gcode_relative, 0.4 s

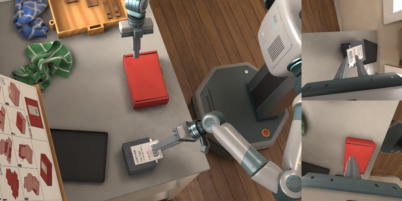R 699 -57 145, -1 34 -94, -100 -2 0, 0. L 677 340 98, 70 5 -71, 71 5 70, 28. Base. Camera 964 720 1616, -18 -35 -92, -97 20 11

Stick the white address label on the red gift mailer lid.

T1 G91 G1 X0.2 Y-0.1 Z-0.2
T2 G91 G1 X0.1 Y-0.6 Z0.4 A-0.1 B0.2 C0.0 S0.0
